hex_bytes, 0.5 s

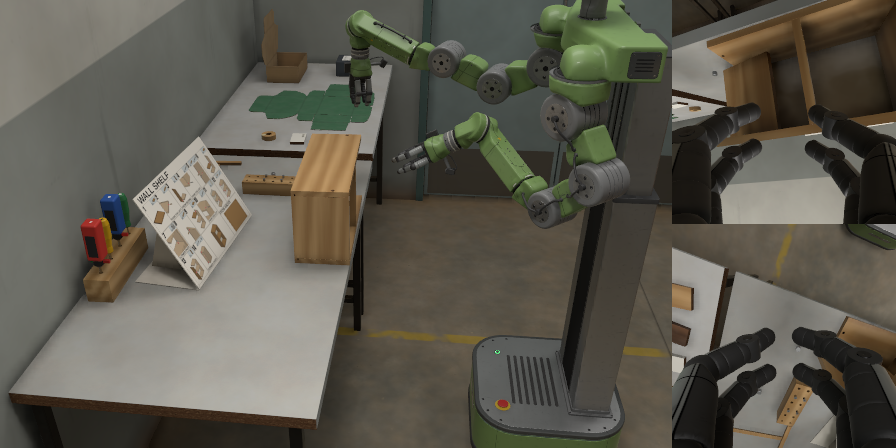R 64 806 2220, 0 100 0, 24 0 -97, 14, tips 19 -15 146, 18 15 147, -18 15 147, -18 -15 146. L 175 863 1850, -83 50 24, -37 -17 -91, 40, tips 18 28 147, 18 -28 147, -18 -28 147, -18 28 147. Base. Camera 1087, -1 50 87, 100 2 0

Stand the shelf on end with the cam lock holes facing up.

800800800800800800E3F80080080080080080080080080080080080091D868AA165E4CD59FADB800800800800800800800800800800800800800800800
